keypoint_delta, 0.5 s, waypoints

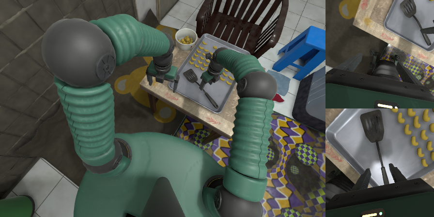R 261 800 459, 0 100 1, 84 0 54, 59. L -1 637 362, 0 100 0, 95 0 -32, 110. Base. Camera 1475, 0 93 36, 100 0 0

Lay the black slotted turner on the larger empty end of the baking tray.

R493449478499499498499500498 L500500500501500500501500500 B500500500
